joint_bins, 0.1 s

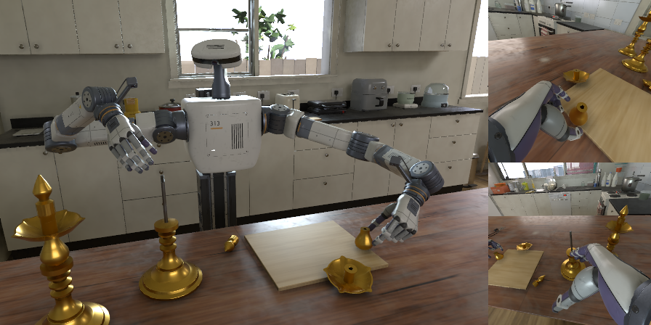R joints -33 86 62 127 100 -63 61, 440 -287 269, 10 63 -77, 99 -16 0, 96, tips 15 -12 123, 21 106 124, 4 106 125, -13 107 122, -28 104 102. L joints 70 47 -68 56 126 -68 -17, 648 268 52, -32 -60 -73, -89 46 1, 41, tips 15 -8 125, 15 -85 126, 6 -43 75, -10 -40 66, -21 -39 60. Torso joints 667. Base. Camera 1337 -302 505, -92 28 -29, 29 96 -2

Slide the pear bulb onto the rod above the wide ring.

128 128 128 128 128 128 128 255 128 128 128 128 128 128 128 128 128 128 128 128 128 128 128 128 129 123 132 131 133 127 89 128 126 128 128 130 128 128 128 128 128 128 128 128 128 128 128 128 128 128
